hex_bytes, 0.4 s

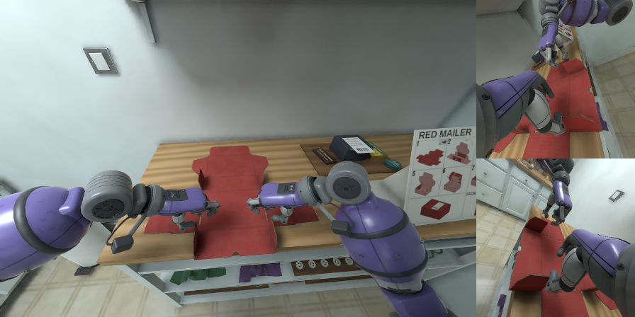R 75 404 234, -16 99 6, -94 -17 31, 20, tips 17 23 107, 17 72 108, 6 44 74, -10 41 66. L -98 404 221, 15 99 8, -89 17 -43, 21, tips 17 -22 107, 17 -72 108, 6 -44 74, -10 -40 66. Base. Head -4 40. Camera 489, 0 64 77, 100 0 0

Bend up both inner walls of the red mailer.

5B558774F8478824ABC818017ED7F58008008008008008008008008005B6A7D7417BC88DB3EC84800800800800800800800800800800800800800800800800800
